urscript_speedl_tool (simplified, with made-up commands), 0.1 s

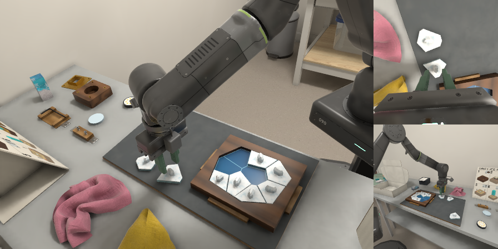R -97 526 447, 0 100 0, 70 0 72, 32. Base. Camera 1386, -7 67 74, 100 10 0

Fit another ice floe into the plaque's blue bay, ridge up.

speedl(in_tool([0.001, 0.000, 0.048, 0.00, 0.00, 0.00]), a=5)
rq_move(181)
set_base([0.000, 0.000, 0.00])
